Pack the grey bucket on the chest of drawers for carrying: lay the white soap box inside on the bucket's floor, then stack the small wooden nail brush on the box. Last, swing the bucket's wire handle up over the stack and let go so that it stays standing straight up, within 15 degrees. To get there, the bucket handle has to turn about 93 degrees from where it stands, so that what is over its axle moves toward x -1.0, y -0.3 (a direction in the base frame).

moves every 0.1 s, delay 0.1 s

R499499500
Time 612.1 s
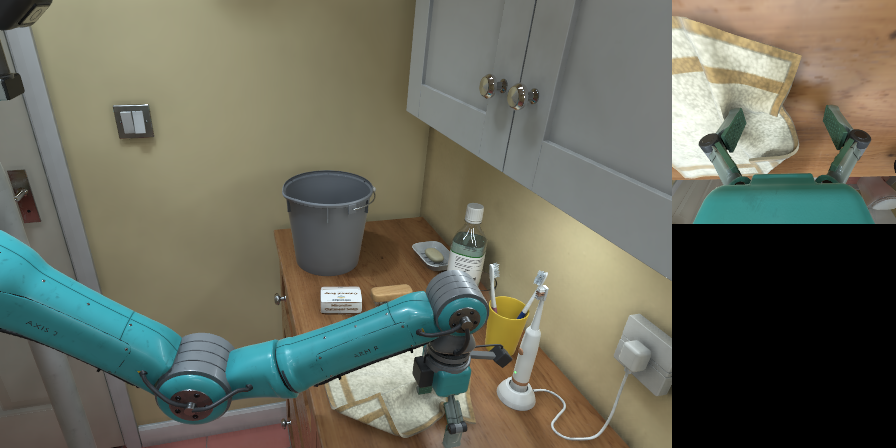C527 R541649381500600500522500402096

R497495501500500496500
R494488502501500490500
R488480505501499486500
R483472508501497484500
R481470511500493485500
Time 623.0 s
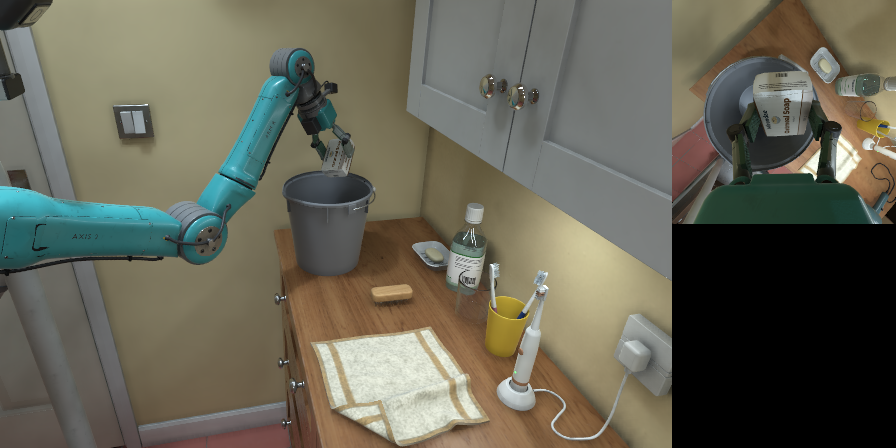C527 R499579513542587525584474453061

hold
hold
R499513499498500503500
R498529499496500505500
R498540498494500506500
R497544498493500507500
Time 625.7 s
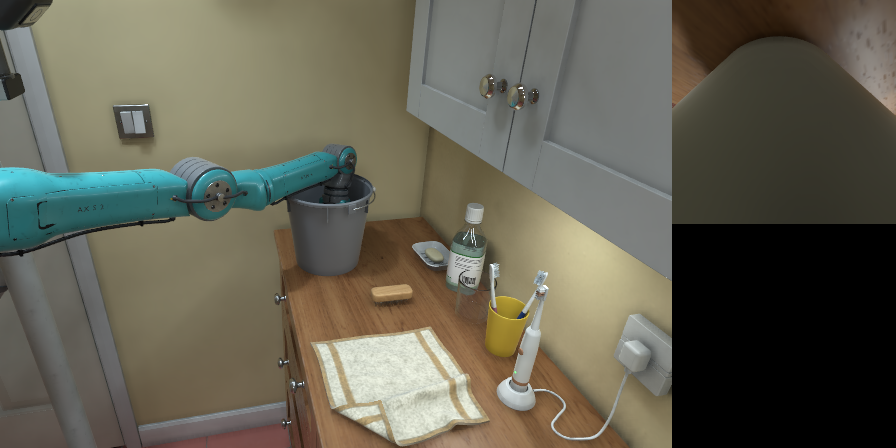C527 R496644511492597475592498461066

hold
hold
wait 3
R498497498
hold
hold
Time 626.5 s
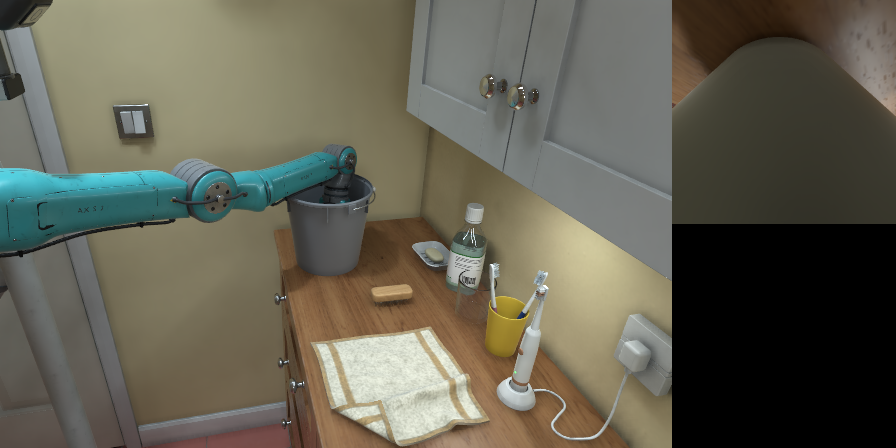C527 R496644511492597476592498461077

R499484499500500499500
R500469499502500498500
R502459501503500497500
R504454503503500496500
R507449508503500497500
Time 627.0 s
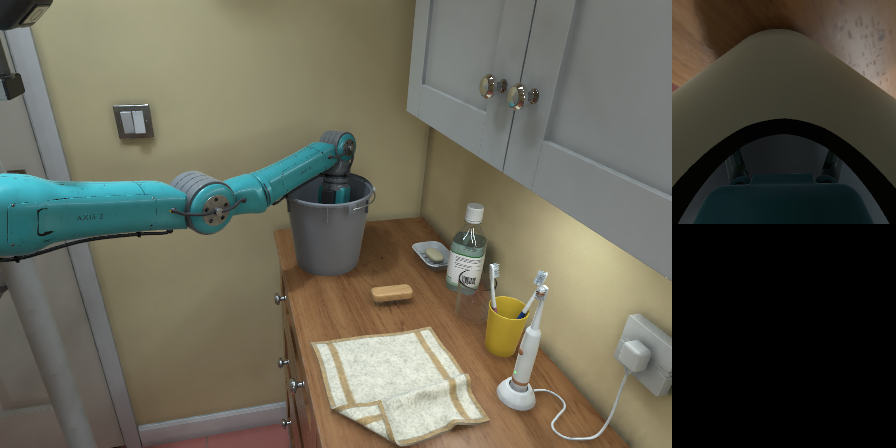C527 R497633511495598478592496461077

R509451509502500498500
R509458508502500498500
R506470506504500497500
R504481502506500494500
R502489499509500491500
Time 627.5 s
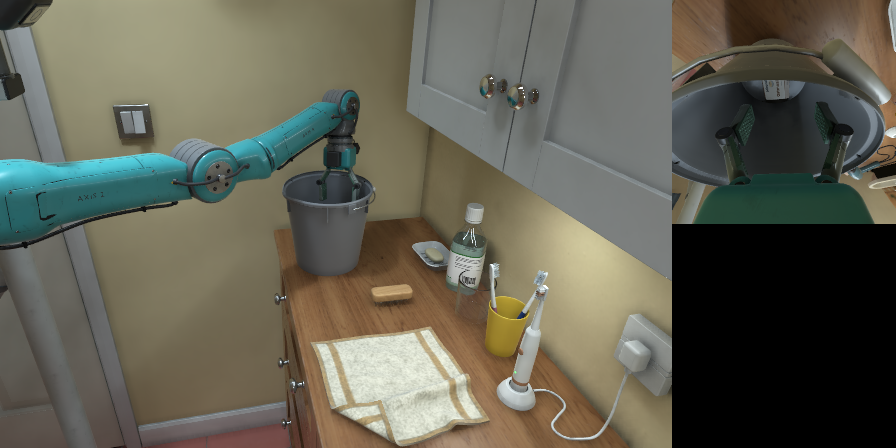C527 R501610516501599484592493461077

R501490498511501489500
R502487496512501488500
R503477492513503488500
R505467488513505489500
R508464483512507490500
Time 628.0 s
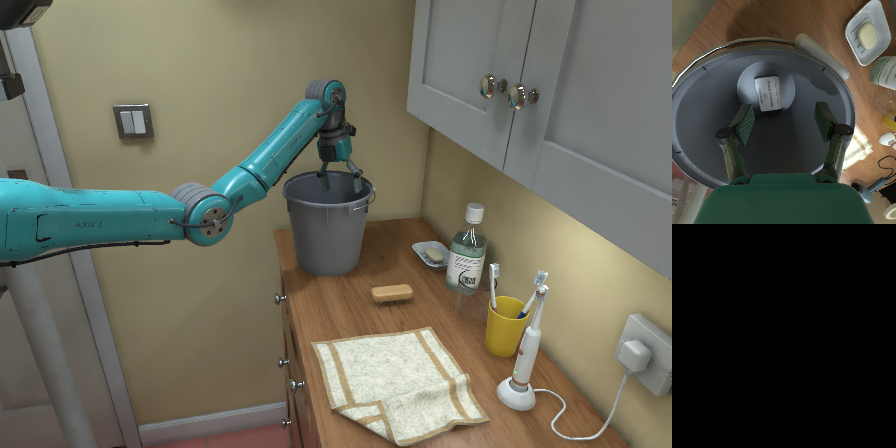C527 R503602515520598505588484456077

R510466479512510492500
R514474471511512494500
R518483463510513496497
R520492457510514498500
R522496453509515499500
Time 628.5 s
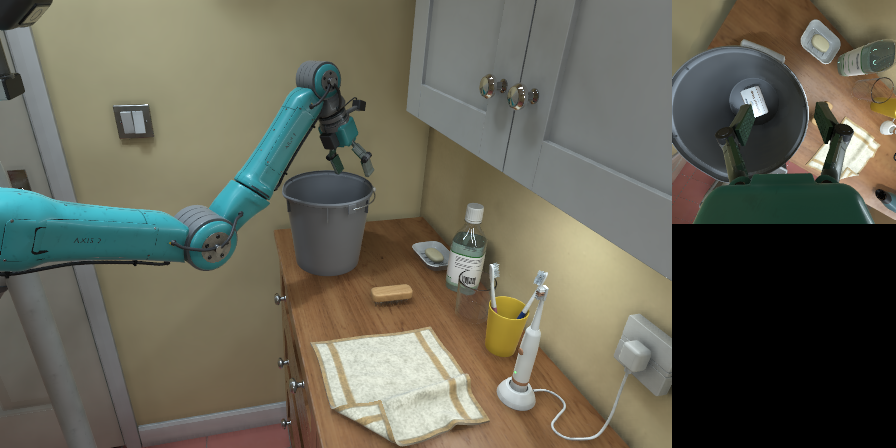C527 R511586502536591520575484436077

R522501452508515500500
R522506453507515502500
R520515457505515505500
R517525461504514507500
R514532469503513509500
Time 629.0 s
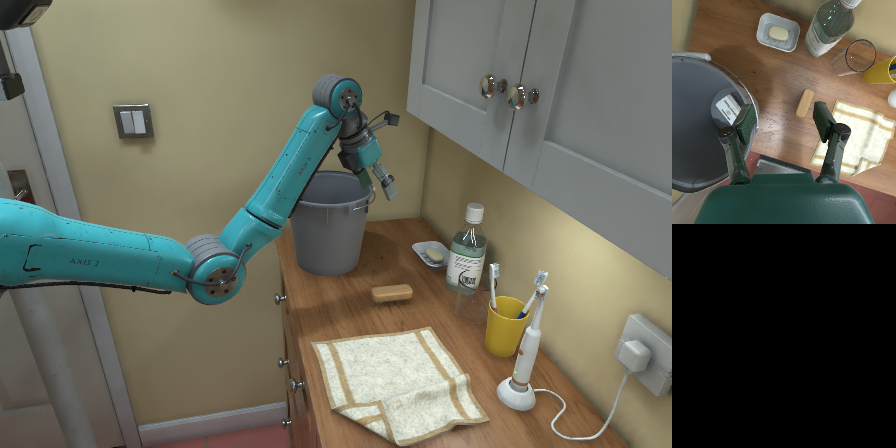C527 R523590477540589522554497416074

R510537476503513511500
R506539483502513512497
R503540488500512513497
R502542491498510513497
R501541493497507513500
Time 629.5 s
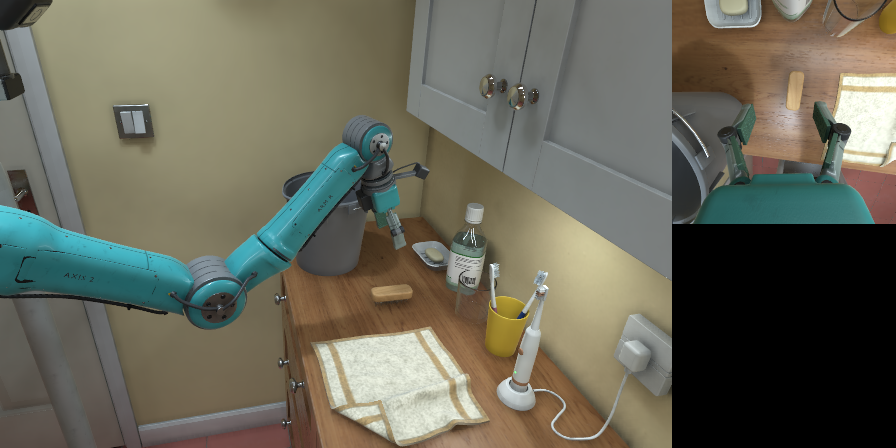C527 R529611465525595517531509405074

R500534494497504511500
R500524495497502507500
R499512497498501504500
R499503499
hold
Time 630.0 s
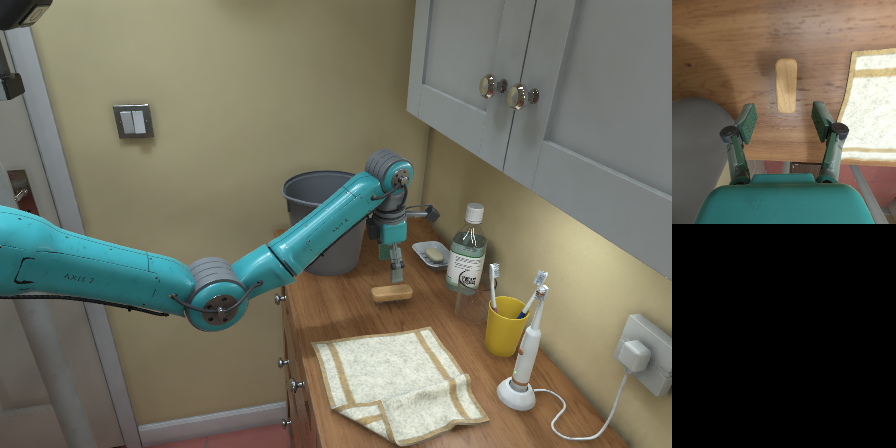C527 R529628462509599511522508403071

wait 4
R499499500
hold
hold
hold
R504506501498500504500
R508513502496500508496
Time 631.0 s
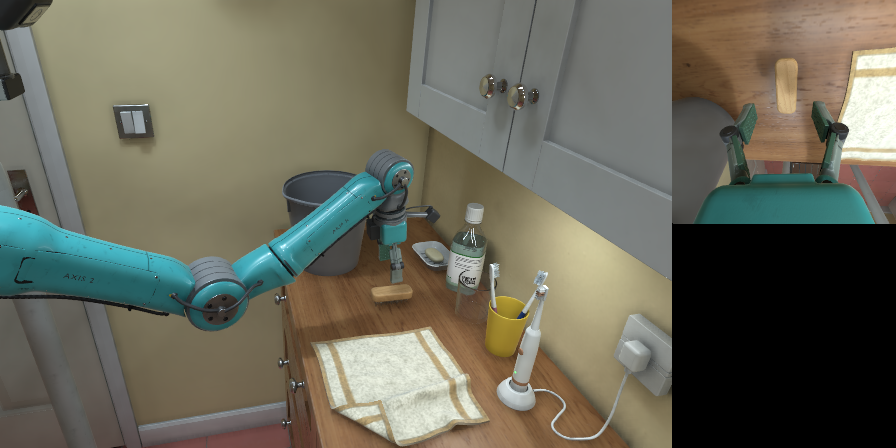C527 R530628462508599510522508403071

R509516502494501511500
R507516502493501513491
R504515502494500512500
R502514501495500509489
R499516499497501505500
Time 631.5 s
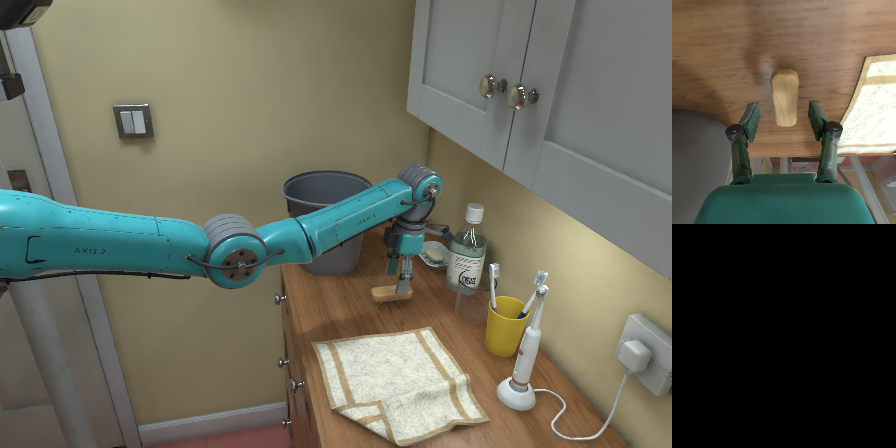C527 R534638464486599498520501402060

R497516498499500501466
R497511498500500500500
R498503500
hold
hold
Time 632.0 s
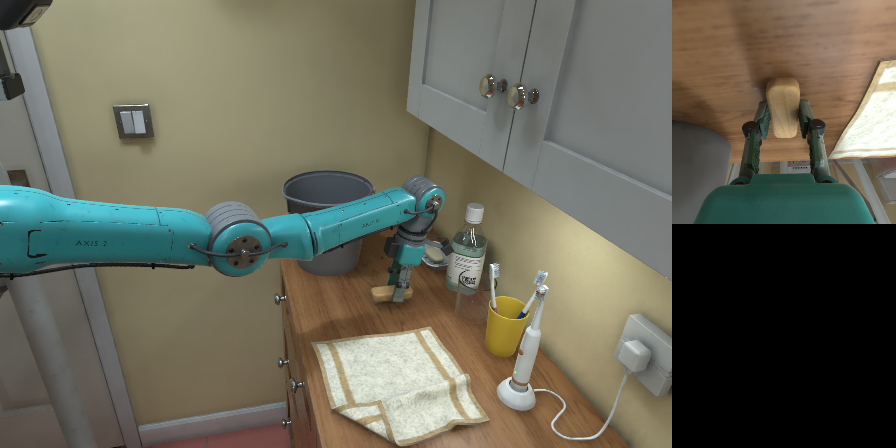C527 R533644464483598496519500402035

hold
R499484499502500497500
R499469500503499494500
R498462502505498491500
R497460505507496489500
R496462505507494488500
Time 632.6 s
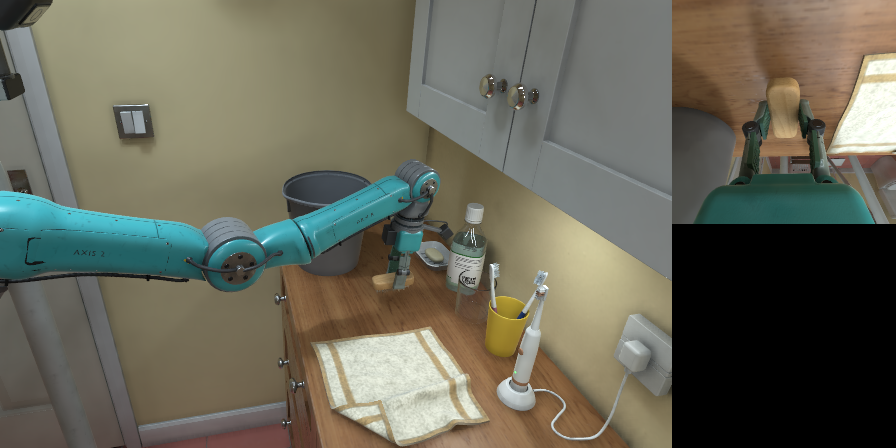C527 R533634464492600501521503402035

R495466506507493487500
R495467507507491487500
R495465508506490488500
R495463508505489488500
R494462508504488488500
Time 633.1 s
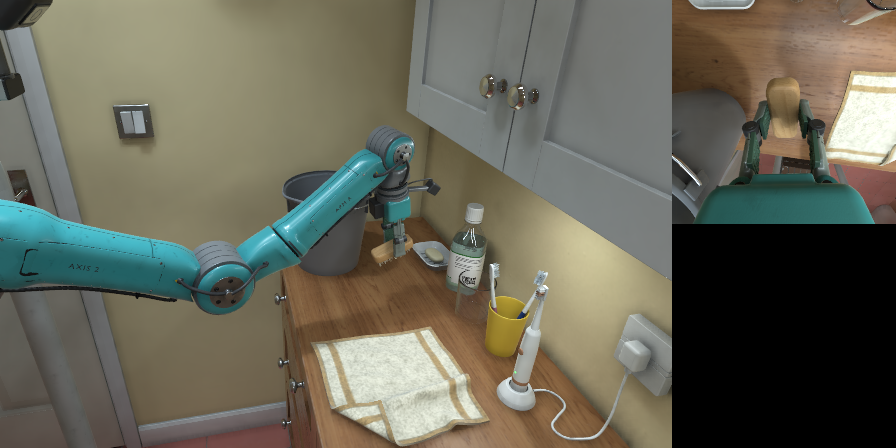C527 R531615468514598515537509407035

R493460509503488489500
R492459511502488489500
R490459513502487489500
R488461516502487489500
R484464522501487489500
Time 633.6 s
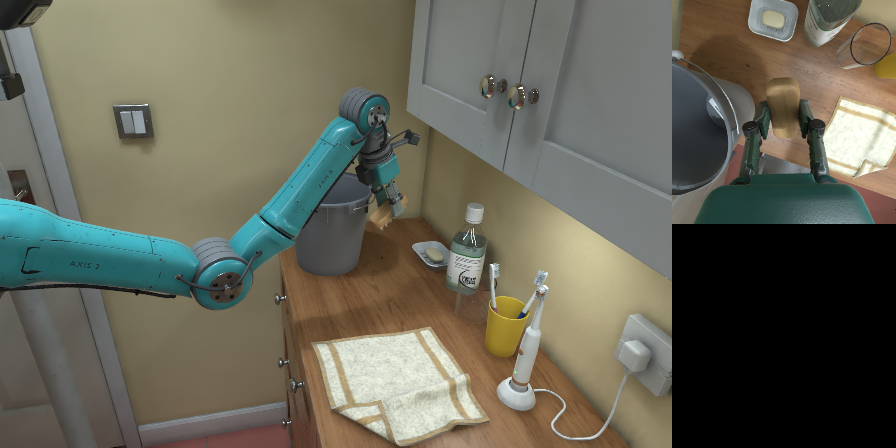C527 R527593474530592526559503419035

R480467527499487490500
R476475533498487491500
R473484536497487492500
R471492538496487493500
R470497539495488494500
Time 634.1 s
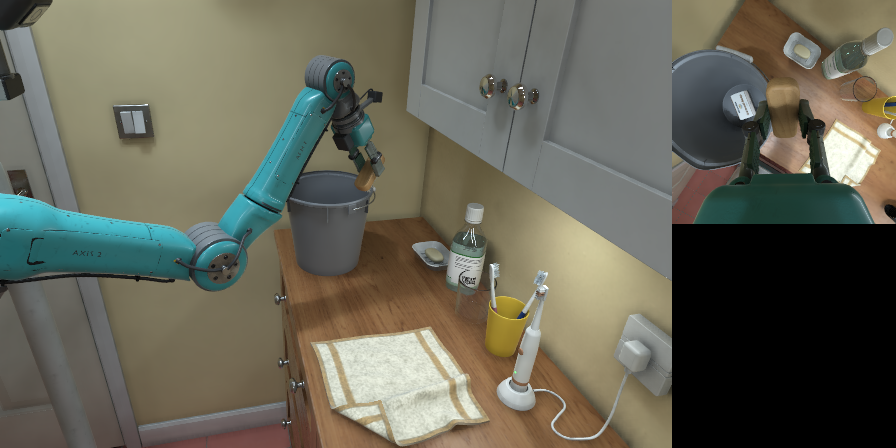C527 R516579491539586533577489437035

R471500538495490496500
R472501536495492499500
R477501528496496501500
R484500520497499501500
R491499510498499501500
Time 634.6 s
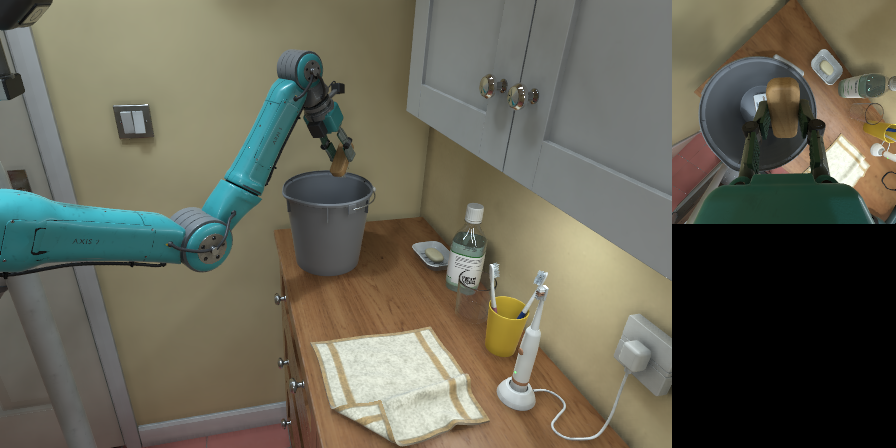C527 R501579511538587531585480452035

hold
hold
hold
hold
R499498499
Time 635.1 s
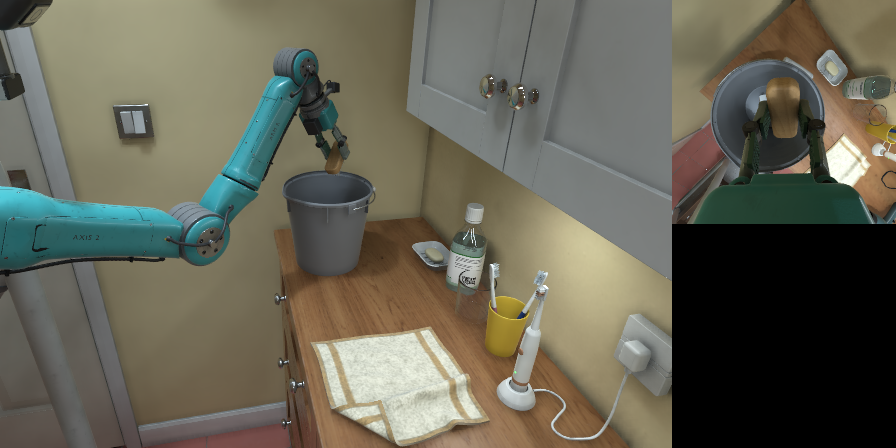C527 R499579514537588530586480453035

hold
R499498498
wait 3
R501511501497500503500
R502525502494500506500
R501536501493500507500
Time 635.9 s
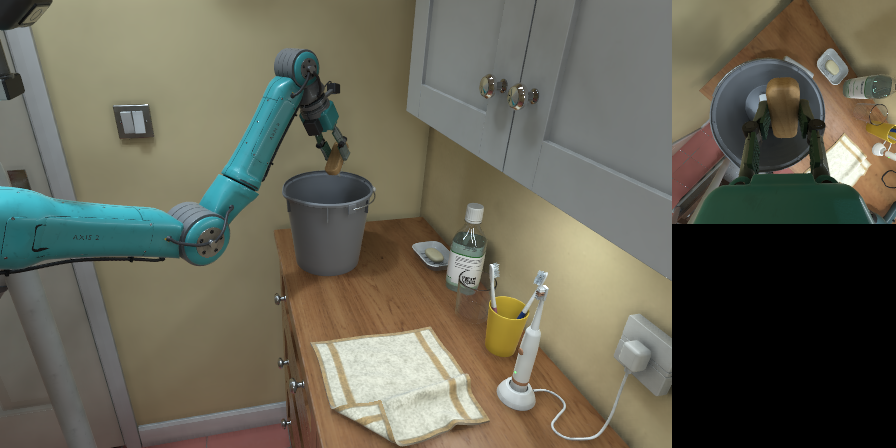C527 R499581514536589528586480453035

R500542499493500508500
R499545498492500508500
R498545498491500509500
R497543498490500510500
R497540498489500510500
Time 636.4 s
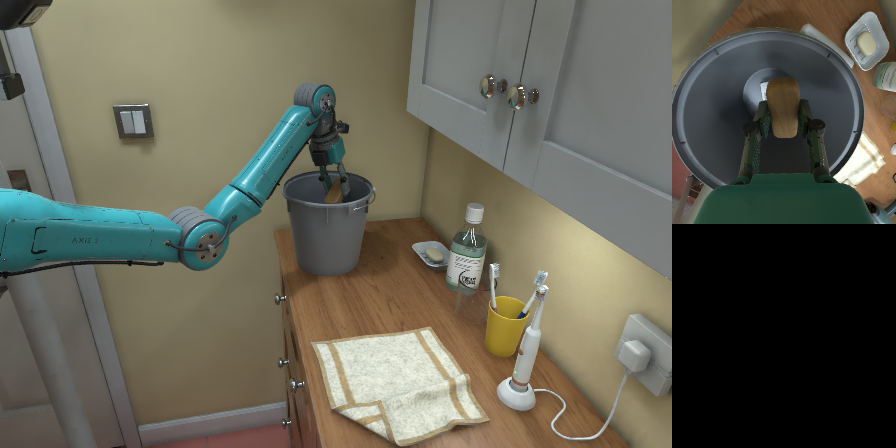C527 R500605514521597513589487456035

R496539496489500511500
R495538495489500511500
R496533495490500510500
R496528496491500509500
R496520495493500507500
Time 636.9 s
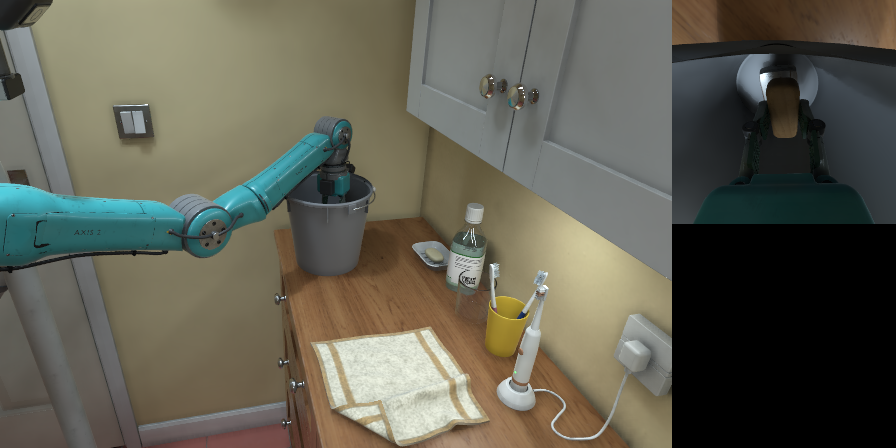C527 R498628512500600492591496458035

R495512495496500505500
R497505497498500502500
hold
hold
R499499498500500500516
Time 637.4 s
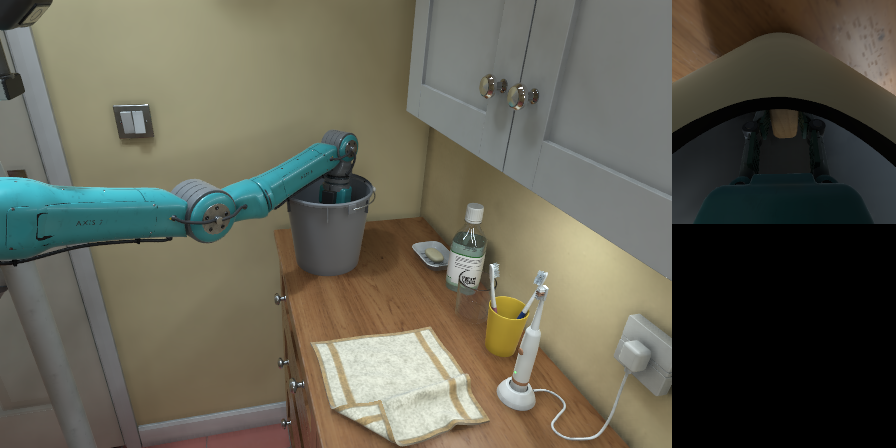C527 R497635511493598484591500458035

hold
hold
hold
hold
hold
